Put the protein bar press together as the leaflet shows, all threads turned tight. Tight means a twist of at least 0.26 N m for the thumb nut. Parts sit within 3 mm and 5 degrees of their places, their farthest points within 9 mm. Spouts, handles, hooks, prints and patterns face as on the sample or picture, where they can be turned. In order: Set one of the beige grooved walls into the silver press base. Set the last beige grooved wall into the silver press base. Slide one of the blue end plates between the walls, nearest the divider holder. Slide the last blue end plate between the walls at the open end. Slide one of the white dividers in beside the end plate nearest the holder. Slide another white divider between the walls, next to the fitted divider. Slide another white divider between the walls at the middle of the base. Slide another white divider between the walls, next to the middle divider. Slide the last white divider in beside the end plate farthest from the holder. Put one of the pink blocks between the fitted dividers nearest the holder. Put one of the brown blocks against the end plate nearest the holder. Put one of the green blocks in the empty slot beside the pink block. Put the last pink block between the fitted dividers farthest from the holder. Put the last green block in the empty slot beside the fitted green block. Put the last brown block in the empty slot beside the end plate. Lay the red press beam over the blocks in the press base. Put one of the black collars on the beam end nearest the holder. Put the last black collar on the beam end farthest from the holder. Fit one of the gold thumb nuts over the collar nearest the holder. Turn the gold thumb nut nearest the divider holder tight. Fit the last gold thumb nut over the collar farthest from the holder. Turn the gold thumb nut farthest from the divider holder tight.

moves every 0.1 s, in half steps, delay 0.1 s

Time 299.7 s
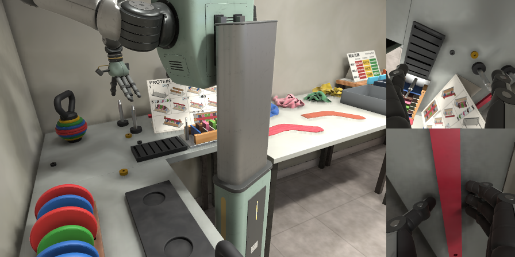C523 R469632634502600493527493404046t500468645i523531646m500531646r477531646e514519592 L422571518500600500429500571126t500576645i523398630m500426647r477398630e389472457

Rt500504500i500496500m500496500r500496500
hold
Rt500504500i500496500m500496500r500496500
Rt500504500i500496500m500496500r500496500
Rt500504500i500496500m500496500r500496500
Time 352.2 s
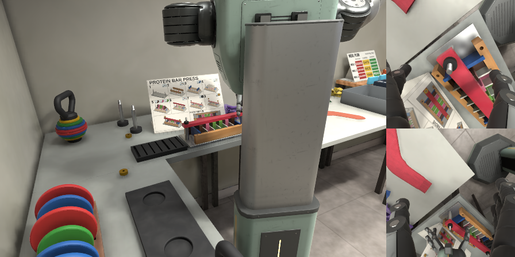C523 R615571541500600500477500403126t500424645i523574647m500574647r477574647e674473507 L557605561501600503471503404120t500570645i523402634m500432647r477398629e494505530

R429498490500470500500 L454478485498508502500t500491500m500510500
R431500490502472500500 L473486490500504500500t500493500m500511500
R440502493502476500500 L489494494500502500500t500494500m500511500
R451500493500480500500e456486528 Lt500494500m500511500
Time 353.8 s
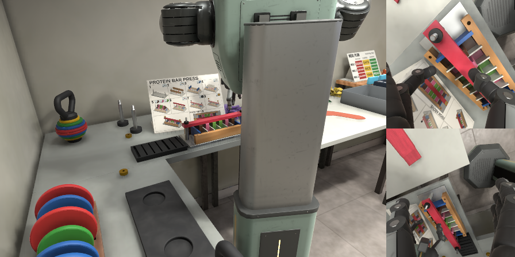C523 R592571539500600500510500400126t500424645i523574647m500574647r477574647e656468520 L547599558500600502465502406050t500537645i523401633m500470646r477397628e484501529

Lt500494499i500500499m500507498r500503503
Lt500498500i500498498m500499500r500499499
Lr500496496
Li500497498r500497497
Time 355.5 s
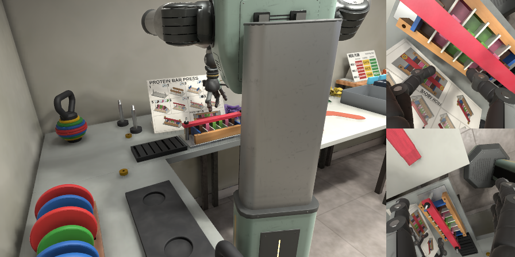C523 R592571539500600500510500400126t500424645i523574647m500574647r477574647e656468520 L521601556500600501447501415047t500534645i523398629m500469647r477401632e461499523

L392508492500526500500e425492459
L396508491500528500500e433492458
L398506493500528500500
L396512491500524502500
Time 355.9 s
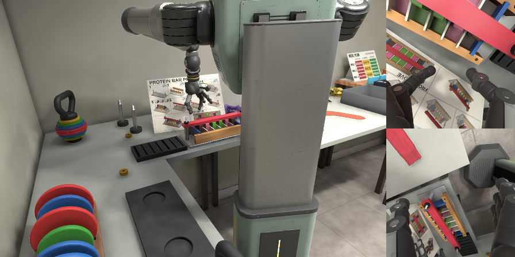C523 R592571539500600500510500400126t500424645i523574647m500574647r477574647e656468520 L498603554501600501431502427047t500534645i523398629m500469647r477401632e444497514

L394514493500522502500
L396514493500520500500
L396514493500520500500e458502458
L398514493502520500500e467496463
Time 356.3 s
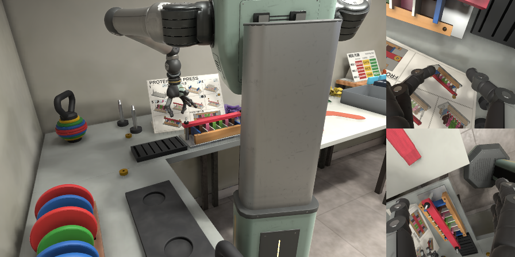C523 R592571539500600500510500400126t500424645i523574647m500574647r477574647e656468520 L475606553501600500420501440047t500534645i523398629m500469647r477401632e432497503

L398514493502518500500
L398514493502518502500e471514463
L398516493500518502500e473524466
L396516493500518502500e476518470
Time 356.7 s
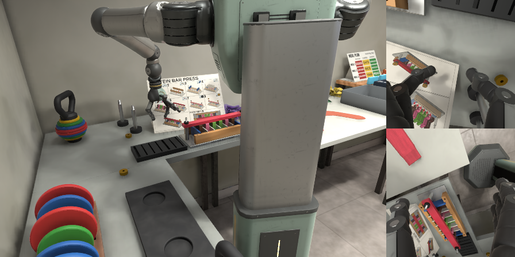C523 R591571538500600500510500400126t500424645i523574647m500574647r477574647e656468520 L452610551501600501412501452047t500534645i523398629m500469647r477401632e424498494

Re498498502 L396516493500518502500e483516475
L398516493502518502500e487520478
L400516492502518500500e490514486
L410516493500516500500e498512500
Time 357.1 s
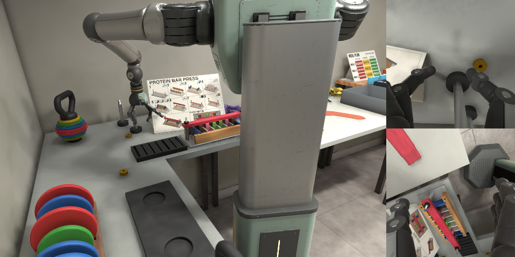C523 R591571539501600500510500400126t500424645i523574647m500574647r477574647e656468520 L429614550500600500406500465047t500534645i523398629m500469647r477401632e420502487

L426516495500512502500
L456518496502508502500
L482518497
hold
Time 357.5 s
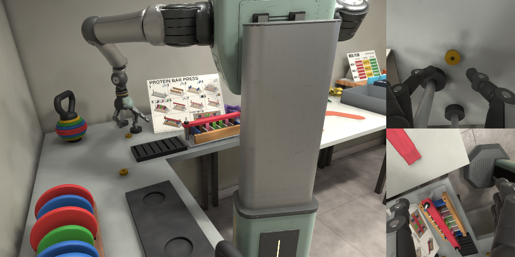C523 R591571539501600500510500400126t500424645i523574647m500574647r477574647e656468520 L413618549501600500403501474047t500534645i523398629m500469647r477401632e419504486

L502502498
hold
hold
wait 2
L506496499
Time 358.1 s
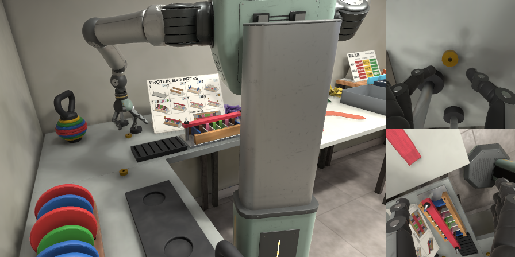C523 R591571539501600500510500400126t500424645i523574647m500574647r477574647e656468520 L412620549500600500403500474047t500534645i523398629m500469647r477401632e419505486

hold
L506496499
hold
hold
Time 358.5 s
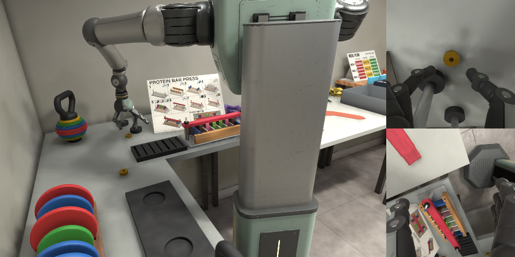C523 R591571538501600500510500400126t500424645i523574647m500574647r477574647e656468520 L413620549500600500403500474047t500534645i523398629m500469647r477401632e419505486

hold
L501506496
L501516496498500500500
L501528496
L501536496500500502500
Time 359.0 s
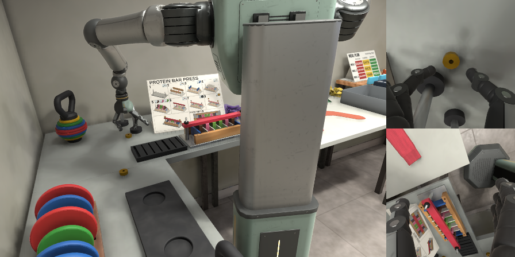C523 R591571538501600500510500400126t500424645i523574647m500574647r477574647e656468520 L413622549501600500403500474047t500534645i523398629m500469647r477401632e420506487

L501534496
L503528496
L503522496
L500516498
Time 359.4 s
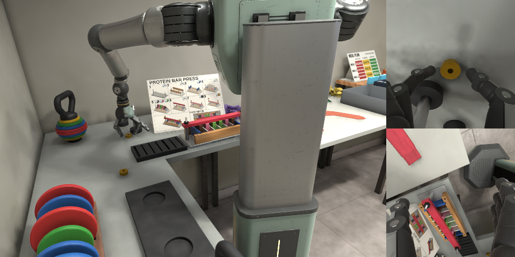C523 R591571539501600500510500400126t500424645i523574647m500574647r477574647e656468520 L413630548500600499403500474047t500534645i523398629m500469647r477401632e422510489

L502508498
hold
L502498498
Lt500498500m500502500
Lt500495500m500505500
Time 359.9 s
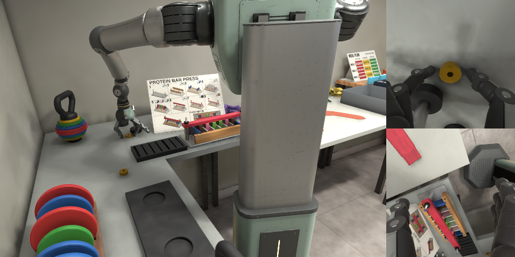C523 R591571539501600500510500400126t500424645i523574647m500574647r477574647e656468520 L413632549500600500403500474047t500534645i523398629m500469647r477401632e422512490

Lt500495500
Lt500495500m500505500
Lt500495500m500505500
Lt500494500m500505500
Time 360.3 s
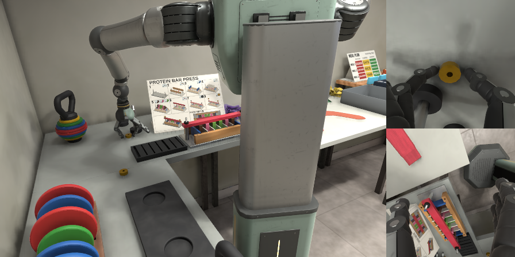C523 R591571538501600500510500400126t500424645i523574647m500574647r477574647e656468520 L413632549500600500403499474038t500530645i523398629m500474647r477401632e422512490

Lt500494500m500505500
Lt500494500m500505500
Lt500494500m500505500
Lt500497499m500504499
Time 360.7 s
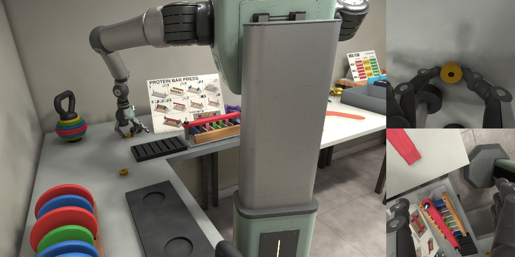C523 R591571538501600500510500400126t500424645i523574647m500574647r477574647e656468520 L413632549499600500403499474028t500525645i523398629m500478647r477401632e422512490

Lt500493497i500504504m500511496r500499499
Lt500489496i500506505m500517493r500503502
Li500506505r500506505
Lt500489496i500506505m500516494r500506504
Li500506505r500504503
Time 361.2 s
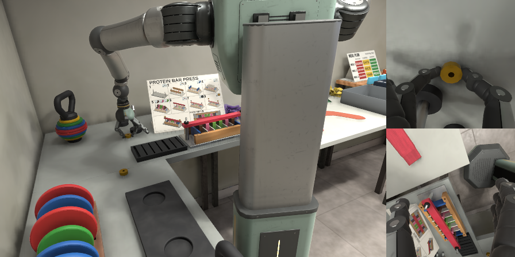C523 R591571539501600500510500400126t500424645i523574647m500574647r477574647e656468520 L413632549500600500403499474026t500524645i523403634m500480646r477406636e422512490

Li500507505r500503502
Lt500489497r500505503
L502496498r500503502
L502484498i500504502r500503502
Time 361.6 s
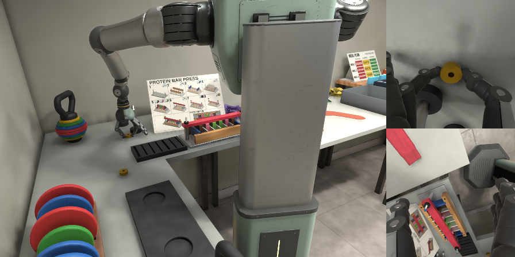C523 R591571538501600500510500400126t500424645i523574647m500574647r477574647e656468520 L413632549500600500403500474026t500524644i523410639m500480646r477411640e422512490

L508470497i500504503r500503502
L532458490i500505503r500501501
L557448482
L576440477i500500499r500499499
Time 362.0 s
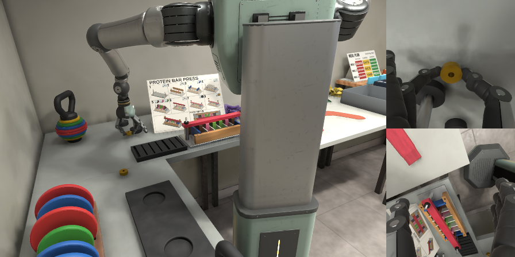C523 R591571539501600500510500400126t500424645i523574647m500574647r477574647e656468520 L415627548500600500403500474026t500524645i523414642m500480646r477414642e420509488

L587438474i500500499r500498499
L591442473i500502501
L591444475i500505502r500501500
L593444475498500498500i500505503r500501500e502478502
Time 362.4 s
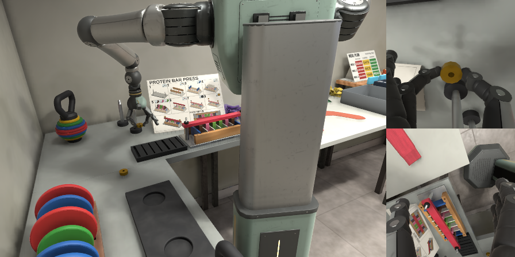C523 R591571538501600500510500400126t500424645i523574647m500574647r477574647e656468520 L433614543499600500403499474026t500524645i523416642m500480646r477412641e417503482

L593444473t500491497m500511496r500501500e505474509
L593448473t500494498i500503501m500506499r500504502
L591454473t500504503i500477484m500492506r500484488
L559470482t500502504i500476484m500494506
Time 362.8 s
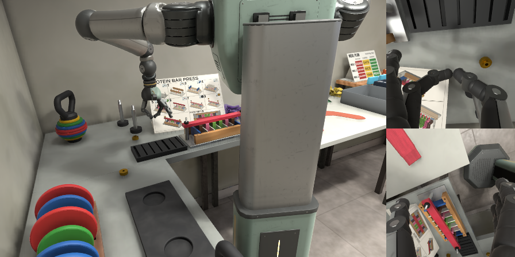C523 R591571539501600500510500400126t500424645i523574647m500574647r477574647e656468520 L453603538500600500403500474000t500513641i523421645m500496641r477414641e417499482

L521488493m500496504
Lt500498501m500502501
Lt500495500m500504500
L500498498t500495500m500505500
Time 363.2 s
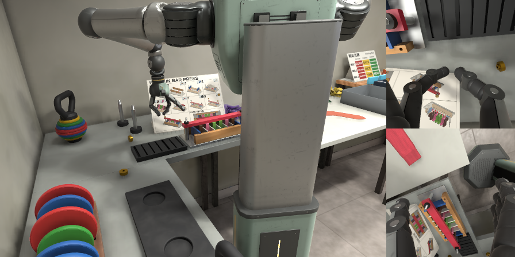C523 R592571539500600500510500400126t500424645i523574647m500574647r477574647e656468520 L460599536500600500403500474006t500515645i523398630m500491646r477399630e418498484

L501500496t500495500m500504500
L490504497t500495500
L476510499t500501500m500495500
L456520500t500506500m500492500
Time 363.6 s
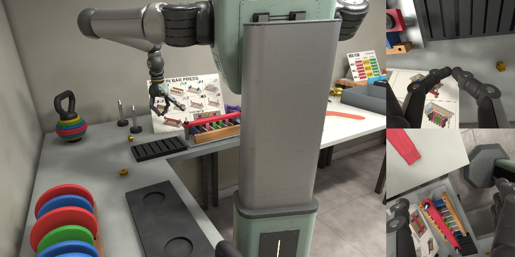C523 R592571539500600500510500400126t500424645i523574647m500574647r477574647e656468520 L459600536500600500403500474000t500510645i523398629m500494647r477398629e418498483

L435532501t500509500m500489500
L421538499502500500500t500512500m500488500
L413542500t500512500m500488500
L411544501t500513500m500488500
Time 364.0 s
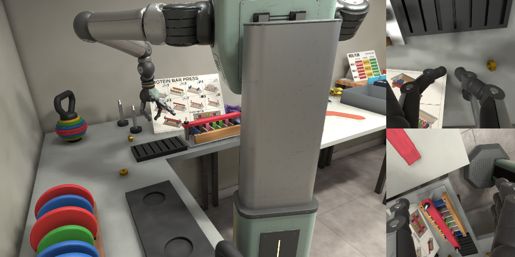C523 R591571539500600500510500400126t500424645i523574647m500574647r477574647e656468520 L446606537500600500403500474015t500517645i523398629m500484647r477398629e415501478

L417542500t500513500m500488500e497510495
L425540499t500513500m500488500
L439532501
L460522500
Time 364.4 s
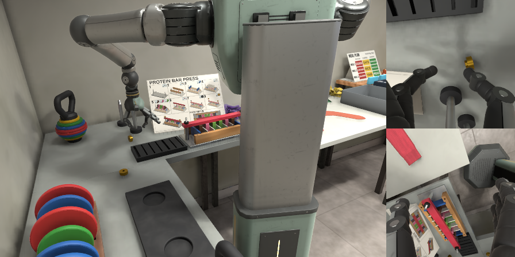C523 R591571538501600500510500400126t500424645i523574647m500574647r477574647e656468520 L428616537501600500403501474044t500531645i523398629m500470647r477398629e414504475

L478512499
L492504499
hold
L502496498
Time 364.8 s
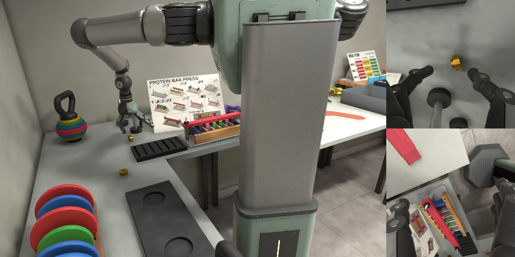C523 R591571539501600500510500400126t500424645i523574647m500574647r477574647e656468520 L421620537501600500403501474053t500536645i523398629m500465647r477398629e414505475

hold
L502500498
L505510497
L505520497
L507528497
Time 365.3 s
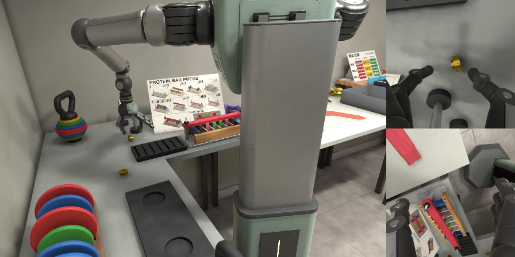C523 R591571538501600500510500400126t500424645i523574647m500574647r477574647e656468520 L421622537500600500403500474053t500537645i523398629m500465647r477398629e414506476

L508530497500500502500
L508524497
L508514499
L510506501
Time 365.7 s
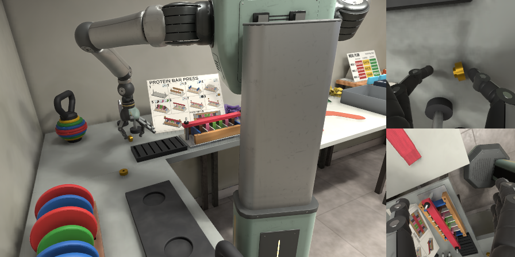C523 R591571539501600500510500400126t500424645i523574647m500574647r477574647e656468520 L423628537500600500403499474053t500537645i523398629m500465647r477398629e415508478

L512500504
L511498506
L511496506
L510496503
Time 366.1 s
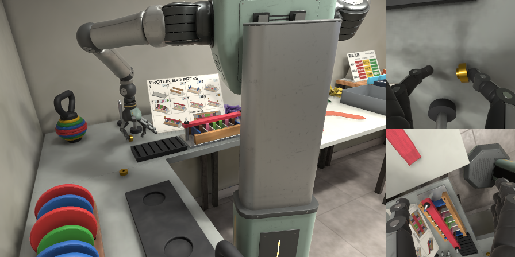C523 R591571538501600500510500400126t500424645i523574647m500574647r477574647e656468520 L424628538500600500403499474053t500537645i523398629m500465647r477398629e416509480

L510498503
L510498503
L508498501
L506498499
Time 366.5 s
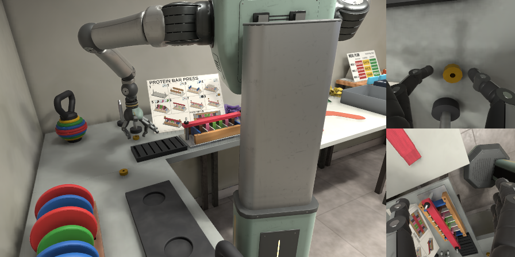C523 R591571539501600500510500400126t500424645i523574647m500574647r477574647e656468520 L426628539500600500403500474053t500537645i523398629m500465647r477398629e417509481

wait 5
L500498498
hold
hold
L499498504t500499500m500501500
L497500508
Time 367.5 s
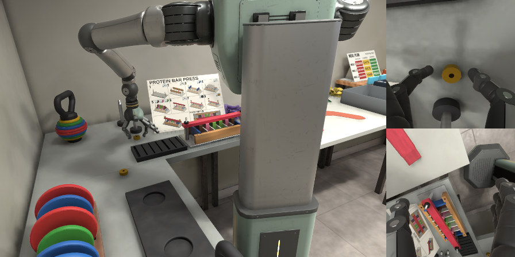C523 R591571539501600500510500400126t500424645i523574647m500574647r477574647e656468520 L426629539500600500403500474053t500537645i523398629m500465647r477398629e417509481

L497506510t500495499i500501501m500507499r500501501
L497510510t500498500i500500499m500502500r500499500
L499512506t500497500i500500499m500503500
L500510502t500499500i500499499m500499500
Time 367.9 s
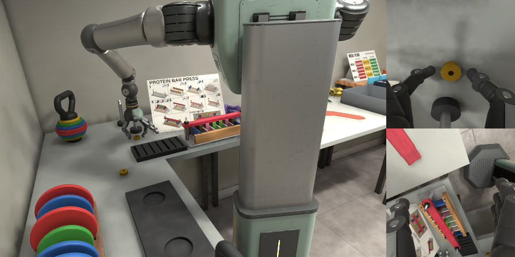C523 R591571539501600500510500400126t500424645i523574647m500574647r477574647e656468520 L425630541500600500403500474047t500534645i523398630m500469646r477398629e418510484

hold
hold
Lt500498500m500502500
Lt500495500m500505500
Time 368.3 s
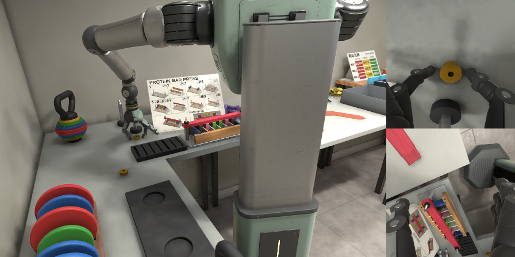C523 R591571538501600500510500400126t500424645i523574647m500574647r477574647e656468520 L425632542500600500403500474047t500533645i523397629m500468646r477399631e419511484

hold
Lt500495500m500505500
Lt500495500m500505500
Lt500495500m500505500
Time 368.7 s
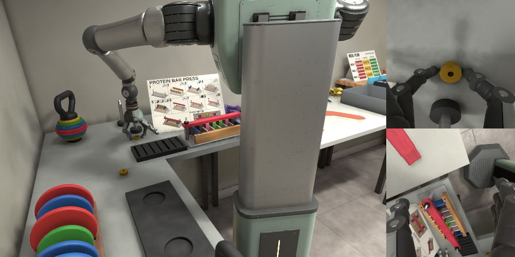C523 R591571539501600500510500400126t500424645i523574647m500574647r477574647e656468520 L425632542500600500403500474037t500528645i523397629m500474646r477399631e419511484

Lt500495500m500505500
Lt500495500m500501500
Lt500497499i500501501m500505499r500499499
Lt500493497i500506505m500512496r500502501
Lt500490496m500518494r500505504
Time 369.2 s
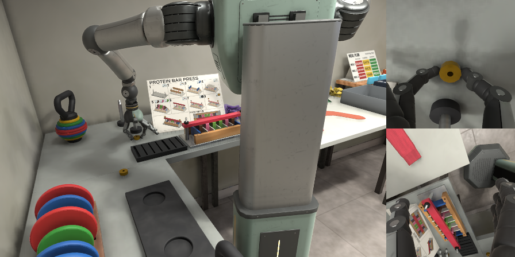C523 R591571538501600500510500400126t500424645i523574647m500574647r477574647e656468520 L425632542500600500403500474031t500524645i523397629m500476647r477399631e419511484

Li500506505r500507505
Lt500490497i500506505r500505504
Li500506505r500503502
Li500507505r500501501
